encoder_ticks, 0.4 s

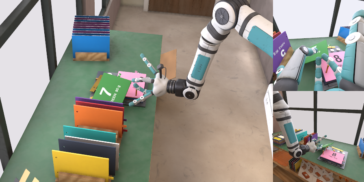R joints 41 73 98 147 74 -34, 650 -337 146, 98 -16 -14, -21 -60 -77, 19, tips 0 -17 147, 113 -37 129, 10 14 147, -10 14 147, -113 -36 129. Torso joints 841. Base. Camera 462 920 1076, 11 -78 -61, -98 -19 6
2513,2876,3161,3722,2890,1664,19,0,-17,147,113,-37,129,10,14,147,-10,14,147,-113,-36,129,841,0,0,2048

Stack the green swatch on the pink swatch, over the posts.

2459,2960,3114,3827,2928,1682,19,0,-18,146,113,-36,129,11,14,146,-10,14,147,-113,-36,130,841,0,0,2048
